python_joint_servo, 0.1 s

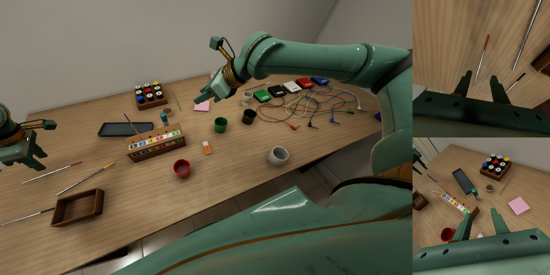R joints 95 62 -84 126 87 -58 40, 506 -149 1020, 50 51 -70, 72 -70 0, 42. L joints 63 46 -45 80 100 -136 -14, 549 419 885, -1 23 -97, -99 -11 -1, 42. Torso joints 287. Base. Camera 154 -27 1312, 53 -21 -82, -37 -93 0
right.servo_j([1.651, 1.078, -1.472, 2.205, 1.523, -1.018, 0.700])
right.gripper.move(0.042)
left.servo_j([1.094, 0.801, -0.777, 1.403, 1.754, -2.370, -0.246])
left.gripper.move(0.042)
torso.move(0.287)
base.move(0.000, 0.000, 0.000)

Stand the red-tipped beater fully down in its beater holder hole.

right.servo_j([1.651, 1.078, -1.472, 2.205, 1.524, -1.017, 0.699])
left.servo_j([1.076, 0.777, -0.786, 1.365, 1.684, -2.348, -0.305])
